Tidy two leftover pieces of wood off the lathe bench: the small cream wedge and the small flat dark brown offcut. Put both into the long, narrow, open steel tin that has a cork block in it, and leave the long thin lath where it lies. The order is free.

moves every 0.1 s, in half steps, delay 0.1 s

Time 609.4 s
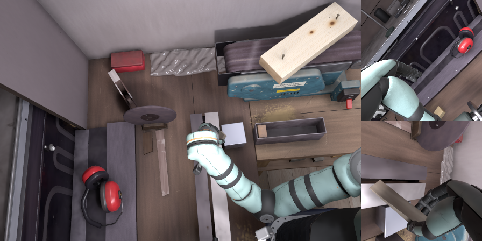C570 R509751329561579501454535581019t513523604i518554605m504555605e537753277 L499689241500600500600500506081t513510603i518411604m503411605e551652173

R606472534511552473500t501513497i500492498m500496499e492494506
R608476534508552472500e495502518
R608482532508550470500e500512530
R610488532510548465500e508524540
R612498530510544461500t501510497i499493498e520540543
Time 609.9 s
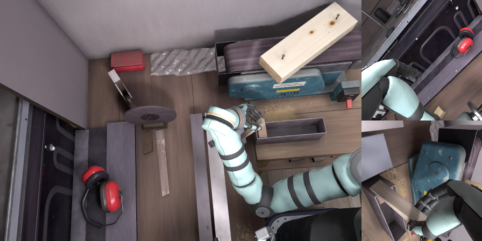C570 R538745337573564473506533594018t513524604i518554605m503555605e536753281 L499689241500600500600500506081t513510603i518411604m503411605e551652173

R607506524508540460500t501508498i499494498m500497499e530548542
R587516515506528464500t500507498e537548526
R564520507506518470500i500495499e536540508
R536512502503508482500m500498499e522522499
Rt501508498
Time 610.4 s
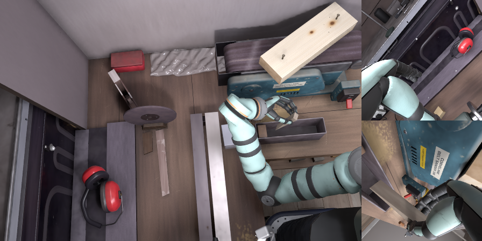C570 R560748341579542456540520590018t513524604i518554605m503555605e544765289 L499689241500600500600500506081t513510603i518411604m503411605e551652173

R502496498500500498500
hold
R504500498
R506512496502498502500
R508528494504498504500e519518487
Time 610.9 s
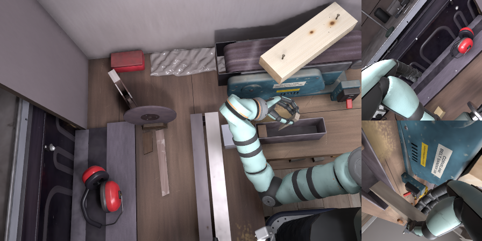C570 R561748341580541456540519590018t513524604i518554606m503555605e546766289 L498689241500600500600500506081t513510603i518411604m503411605e551652173

R506544494e527524489
R504554496e529522486
R502548498e523516487
R502540498t500506499i500495499
R502530498t500502500i500498500m500499500
